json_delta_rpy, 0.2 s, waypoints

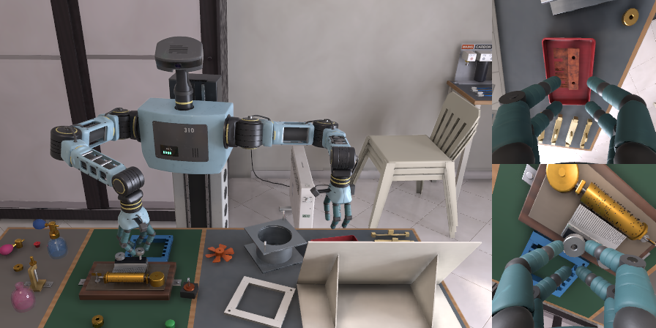R 487 -31 899, -1 1 -100, 69 -73 -1, 23, tips 19 -19 131, 19 20 131, -19 10 129, -19 -11 129. L 275 551 920, 0 0 -100, -94 -35 0, 31, tips 19 23 131, 19 -24 131, -19 -23 131, -19 23 131. Base. Camera 1536 478 1733, -88 -15 -45, -17 99 0

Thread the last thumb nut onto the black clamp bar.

{"right": {"position": {"x": 1.0, "y": -0.8, "z": -0.3}, "rotation": {"roll": 0.0, "pitch": -0.6, "yaw": 0.4}, "grip": 0.07, "thumb": {"thumb_x": 0.0, "thumb_y": 4.8, "thumb_z": -1.2}, "index": {"index_x": 0.0, "index_y": -7.9, "index_z": -2.4}, "middle": {"middle_x": 0.0, "middle_y": -0.1, "middle_z": 0.0}, "ring": {"ring_x": 0.0, "ring_y": -0.3, "ring_z": -0.6}}, "left": {"position": {"x": -0.2, "y": 0.2, "z": -0.1}, "thumb": {"thumb_x": 0.0, "thumb_y": -0.4, "thumb_z": -0.1}, "index": {"index_x": 0.0, "index_y": 0.3, "index_z": 0.4}, "middle": {"middle_x": 0.0, "middle_y": 0.1, "middle_z": 0.0}, "ring": {"ring_x": 0.0, "ring_y": -0.5, "ring_z": -0.1}}, "base": {"forward": 0.1, "left": 0.0, "turn_left": 0.0}}
